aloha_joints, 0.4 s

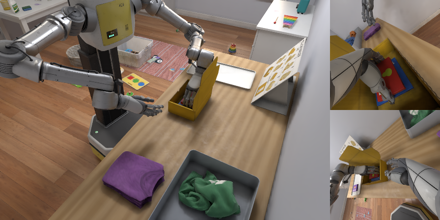R joints 62 82 -79 120 142 -22 37, 516 -185 947, -35 90 -26, 84 18 -51, 39, tips 26 88 116, 34 139 119, 6 148 126, -22 140 120. L joints 41 40 -48 107 71 -65 -22, 588 86 802, 0 0 -100, -18 98 0, 104, tips 8 14 132, 25 -114 133, 7 -114 135, -11 -115 130. Torso joints 702. Base. Camera 1130 -756 1633, -48 55 -68, 75 66 0
[0.710, 0.698, -0.830, 1.861, 1.234, -1.132, -0.377, 1.00, 0.008, 0.014, 0.132, 0.025, -0.114, 0.133, 0.007, -0.114, 0.135, -0.011, -0.115, 0.130, 1.078, 1.436, -1.387, 2.091, 2.481, -0.386, 0.652, 0.38, 0.026, 0.088, 0.116, 0.034, 0.139, 0.119, 0.006, 0.148, 0.126, -0.022, 0.140, 0.120, 0.702, 0.000, 0.000, 0.000]

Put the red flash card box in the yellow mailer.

[0.698, 0.691, -0.839, 1.848, 1.220, -1.116, -0.389, 0.93, 0.006, 0.000, 0.135, 0.025, -0.110, 0.134, 0.007, -0.107, 0.136, -0.011, -0.110, 0.131, 1.078, 1.436, -1.387, 2.091, 2.481, -0.386, 0.651, 0.38, 0.026, 0.088, 0.116, 0.034, 0.138, 0.120, 0.006, 0.147, 0.126, -0.022, 0.140, 0.120, 0.702, 0.000, 0.000, 0.000]
